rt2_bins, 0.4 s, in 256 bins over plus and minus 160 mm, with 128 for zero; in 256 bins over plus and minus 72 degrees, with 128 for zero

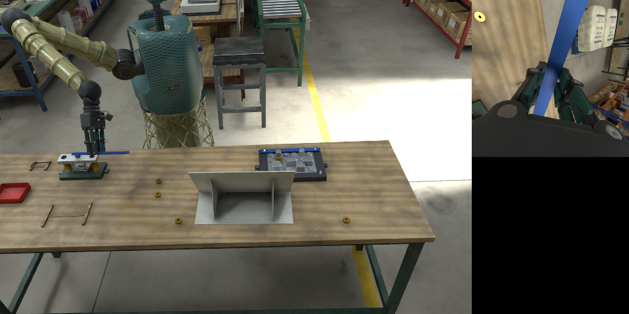R 700 -388 337, 54 -14 -83, 60 -63 49, 26. Base. Camera 2028 -149 1276, -74 19 -64, 29 96 -5

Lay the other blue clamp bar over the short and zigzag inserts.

0 128 129 128 128 128 128 219 128 128 152
